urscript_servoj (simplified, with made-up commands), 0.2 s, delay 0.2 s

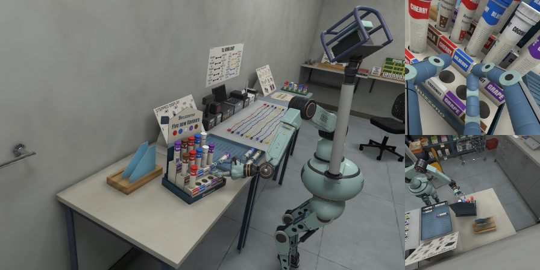R joints -67 54 91 -120 66 -116, 414 577 118, 94 25 -21, 24 -97 -9, 22, tips 0 -39 146, 7 4 147, -8 5 147. Torso joints 278. Base. Camera -80 1707 853, 41 -81 -41, -86 -49 11
servoj([-1.1753, 0.9502, 1.5819, -2.0888, 1.1463, -2.0329])
rq_move(216)
set_thumb([0.000, -0.039, 0.146])
set_index([0.007, 0.004, 0.147])
set_middle([-0.008, 0.005, 0.147])
set_torso([0.278])
set_base([0.000, 0.000, 0.0000])

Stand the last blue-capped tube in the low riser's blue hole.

servoj([-1.1748, 0.7842, 1.6794, -1.5639, 1.0861, -2.1495])
rq_move(217)
set_thumb([0.000, -0.040, 0.147])
set_middle([-0.007, 0.005, 0.146])
